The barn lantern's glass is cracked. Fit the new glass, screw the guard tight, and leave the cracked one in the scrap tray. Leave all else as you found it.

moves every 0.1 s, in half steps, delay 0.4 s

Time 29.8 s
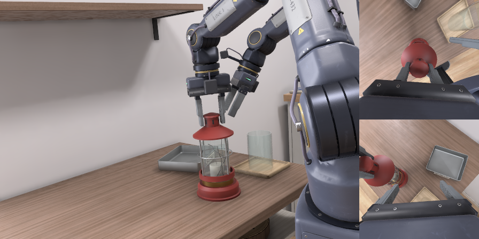C511 R534550530450587498497500600110e620455500 L519551495502600500600498509047e559461435

R499498492500498500500 L494398491
R488498470500492502500 L476420470500498500500
R475500441500484502500 L451450444500496500500
R465502419500480502500 L436478424500494500500
R459504410500478502500 L431496421500492500500
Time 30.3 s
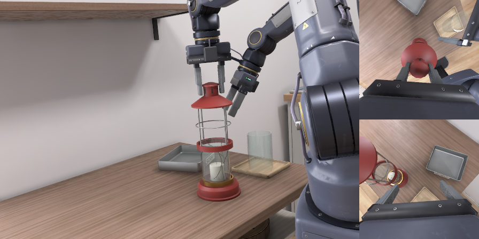C511 R534550530450587498497500600110e620455500 L519527495500600500600500509047e561457429

R461508407499478504500 L433504423500492500500
R464512411499476504500 L438504428500494500500
R467516420499476504500 L446502437500496500500
R474516434500478502500 L459500451500496500500
R481512453500484502500 L479498473
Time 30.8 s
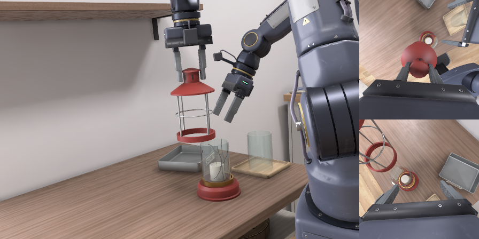C511 R526551513450586490481500598110e617455499 L505519479500600500599500514047e555451419

R490508469498488502500
R497506484498494502500
L502498500
R500500498
L502498498
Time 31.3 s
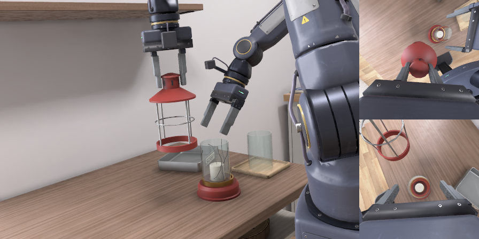C511 R519555496450585481463500593110e609456500 L494520467500600501599499517047e550449412

hold
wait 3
R502500500 L502496500
hold
hold
L502498498
